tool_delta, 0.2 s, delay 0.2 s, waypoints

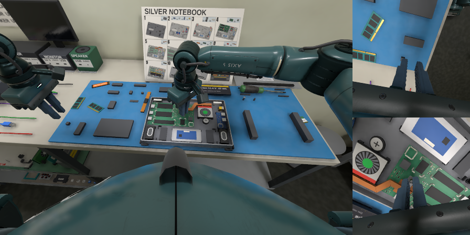R 27 397 346, 0 100 0, -72 0 -69, 8. L -374 341 292, 0 100 0, -6 0 -100, 16. Base. Head 0 52. Camera 442, 0 78 62, 100 0 0

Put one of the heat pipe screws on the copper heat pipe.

R500500504500500501492 L501499500 E497498
